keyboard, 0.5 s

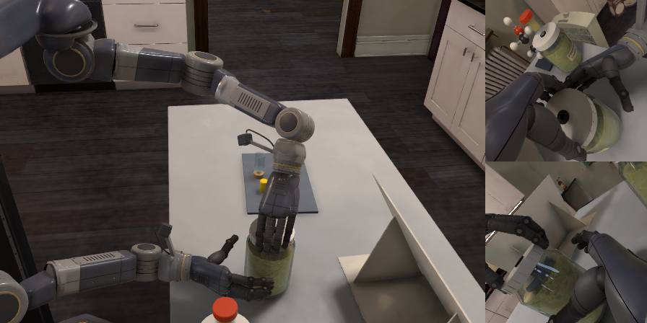R 40 753 720, 86 4 51, 51 0 -86, 96, tips 17 -27 115, 21 121 114, 4 121 116, -13 120 113, -28 114 95. L 73 692 742, 0 100 0, 29 0 96, 90, tips 12 9 124, 22 -95 125, 5 -97 125, -12 -93 122, -27 -87 110. Base. Camera 856, 1 57 82, 100 -2 0

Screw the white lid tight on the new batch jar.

R> a52 r24 s30 thumb -4 1 0 L> f11 s1 z6 thumb -3 55 -2 index 2 -33 1 middle -1 -23 2 ring 0 -10 0 little 0 -2 0
